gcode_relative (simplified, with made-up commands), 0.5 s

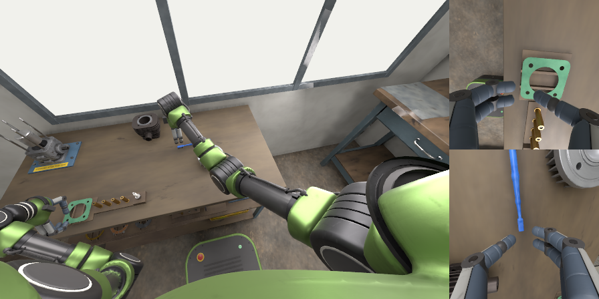R 651 107 79, -18 7 -98, -98 -14 17, 26, tips 0 -22 145, 12 21 147, -12 21 147. L 361 546 59, 0 0 -100, 100 0 0, 26, tips 0 22 129, 12 -21 131, -12 -21 130. Base. Camera 104 -13 709, 56 -13 -82, -22 -98 0

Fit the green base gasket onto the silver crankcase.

T1 G91 G1 X-0.5 Y-0.8 Z0.0 A0.0 B0.0 C0.0 S26.5
T2 G91 G1 X-2.2 Y1.6 Z-33.3 A-0.2 B-0.4 C0.7 S25.7
